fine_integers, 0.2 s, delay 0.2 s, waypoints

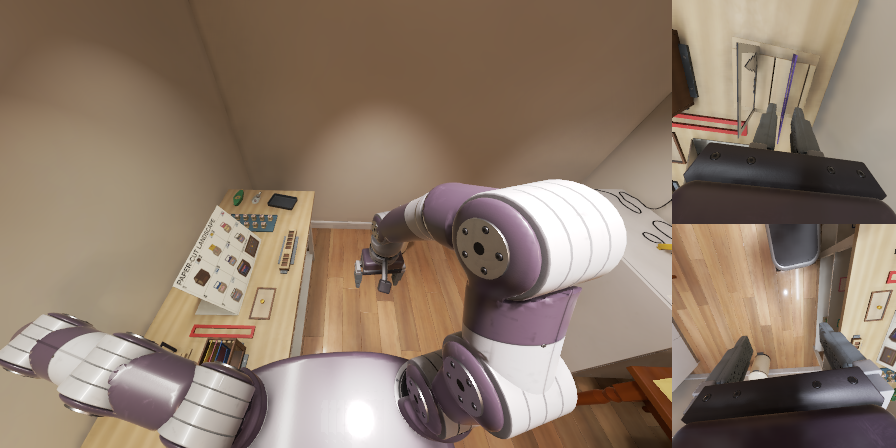R 322 -134 427, 0 0 -100, 0 100 0, 94. L 229 677 149, 0 -1 -100, 11 99 -1, 23. Base. Camera 20 -1 993, 68 -4 -73, -6 -100 0
32216,-13383,42662,2,-31408,3,9400,22863,67670,14873,-1699,-31335,168,2270,0,0,0

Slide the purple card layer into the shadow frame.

32251,-13429,42640,1,-31407,2,9400,22945,68228,12566,-1645,-31279,24,2270,-1,9,-3
